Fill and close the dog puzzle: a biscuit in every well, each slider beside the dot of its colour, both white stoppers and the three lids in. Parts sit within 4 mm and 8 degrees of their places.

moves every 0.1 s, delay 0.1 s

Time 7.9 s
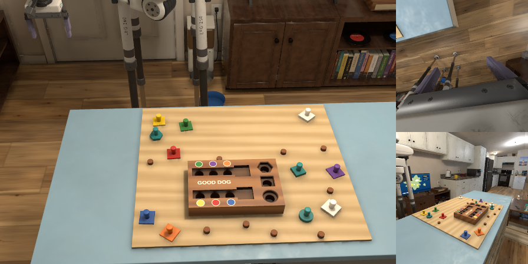C545 R373711577500600500400500496110e378692658

hold
B501501500
B503505500
B506511500
B510517500
B513522500
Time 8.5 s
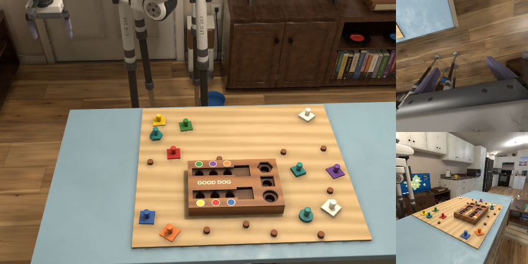C545 R374711576500600500400500496110e380692657

B515526500
B518530499
B520534499
B522538500
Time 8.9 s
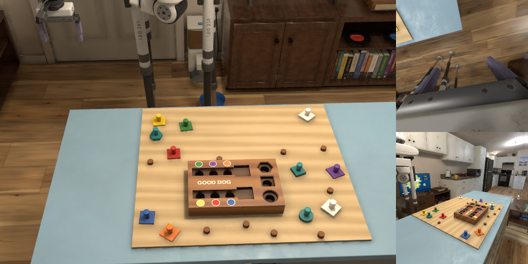C545 R386711570500600500400500496110e391692651

B524540500
B525542500
B526543499
B526544500
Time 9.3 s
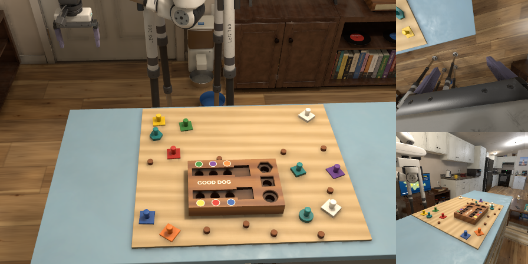C545 R403711561500600500400500496110e408692642

B526544500
B525543500
B524542499
B523540499
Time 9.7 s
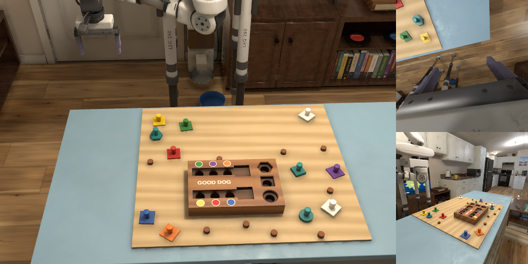C545 R422711550500600500400500496110e427692632

B522537500
B520533500
B518529500
B515525499
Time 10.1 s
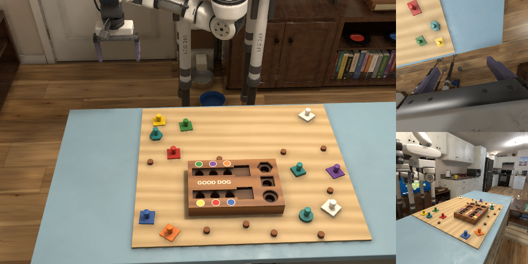C545 R436711543500600500400500496110e443692623

B512521500
B509516500
B506510500
hold
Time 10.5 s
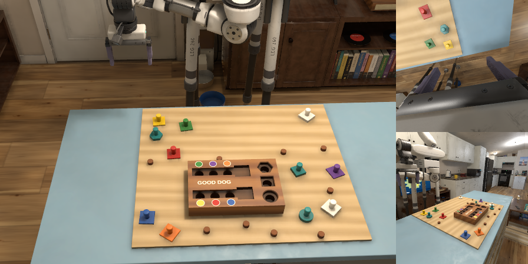C545 R447711537500600500400500496110e452692618

hold
hold
hold
hold
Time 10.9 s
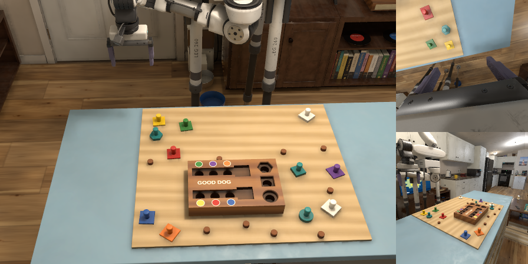C545 R448711536500600500400500496110e453692617

R502508490e501491498
R505517479500500500460e503479496
R507525471500500500460e504470491
R508529466500500500460e503470485
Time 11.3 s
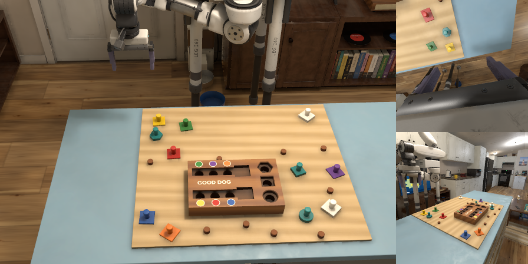C545 R448713533500600500400500496110e454688617

R508532463e497485475
R508535460499500500460e492501468
R509537459499500500460
R509537459499501500460
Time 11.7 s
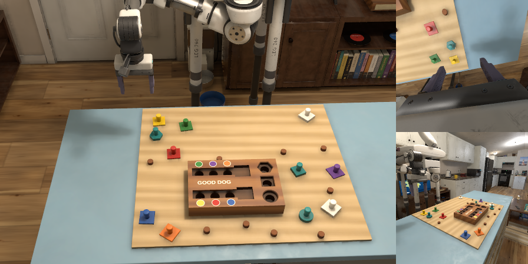C545 R452728517500600500400500496074e453681607

R509537460
R508538460e494516462
R508539461e496517462
R508539463e497525462
